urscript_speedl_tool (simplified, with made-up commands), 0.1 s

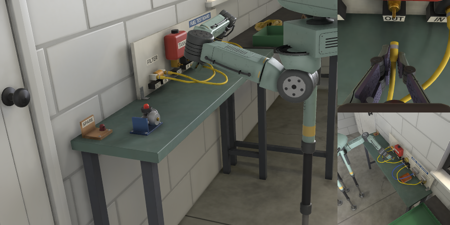R 84 496 1888, -52 82 26, 44 0 90, 11. Base. Camera 1361, -3 35 94, 100 9 0

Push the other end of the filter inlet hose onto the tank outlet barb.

speedl(in_tool([0.050, -0.001, 0.024, 0.06, 0.03, -0.02]), a=5)
rq_move(255)
set_base([0.000, 0.000, 0.00])
